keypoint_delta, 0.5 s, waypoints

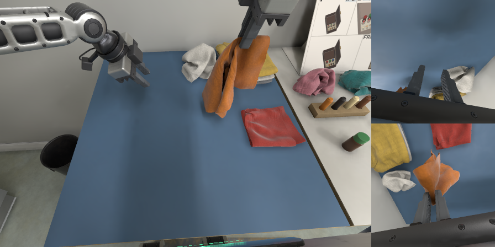R 125 211 366, -10 98 19, 8 19 -98, 11. L -122 366 426, 36 89 27, -2 -28 96, 33. Base. Head -5 55. Camera 545, 0 82 57, 100 0 0

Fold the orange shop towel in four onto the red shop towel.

R487453477479487523479492536 L460497472554471493562465492 B500500500
